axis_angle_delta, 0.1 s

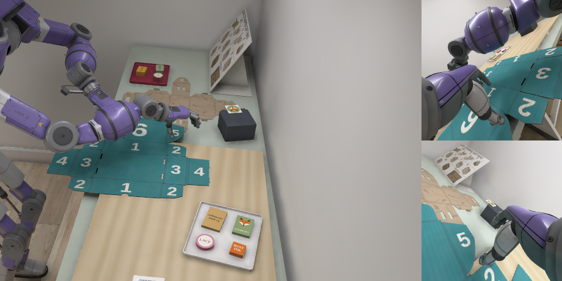R 683 83 73, 28 20 -94, 77 54 34, 80, tips 15 0 124, 21 94 125, 4 94 125, -12 95 122. L 423 44 73, 28 -20 -94, -77 54 -34, 55, tips 15 1 124, 15 -94 125, 6 -43 74, -10 -40 66. Base. Camera 715 -1323 1038, 4 81 -58, 99 2 10

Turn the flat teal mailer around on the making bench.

right position: 1.0 1.5 -0.5; rotation: -0.25 -0.96 -0.14 0.4; gripper: 8.0; thumb: 0.0 0.0 0.0; middle: 0.0 0.0 0.0; ring: 0.0 0.0 0.0
left position: -1.3 -1.3 -0.5; rotation: 0.38 0.83 -0.42 0.2; gripper: 5.5; thumb: 0.0 0.0 0.0; index: 0.0 0.0 0.0; middle: 0.0 0.0 0.0; ring: -0.1 0.0 0.0
base: 0.0 0.0 0.0
